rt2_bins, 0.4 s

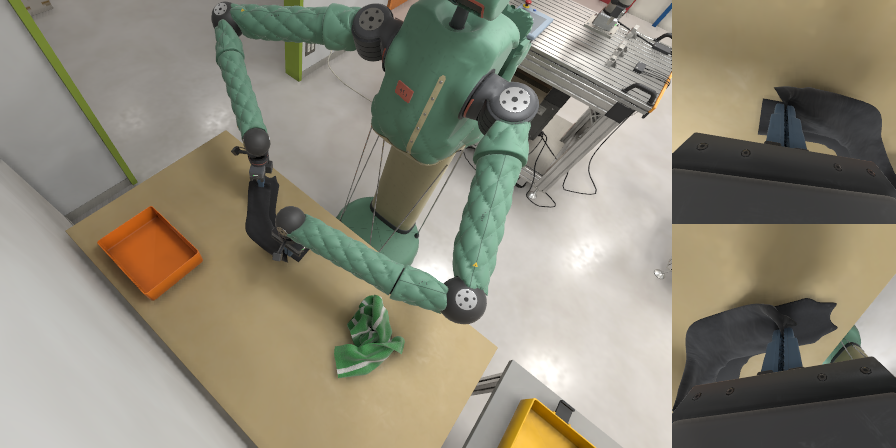R 543 -314 865, 3 2 -100, -80 -60 -4, 3. L 670 -37 866, 1 -4 -100, 11 -99 4, 3. Base. Camera 1015 335 1924, -44 -27 -86, -66 74 10

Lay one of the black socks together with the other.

0 107 129 120 128 128 128 252 103 131 120 128 128 128 245 128 128 128
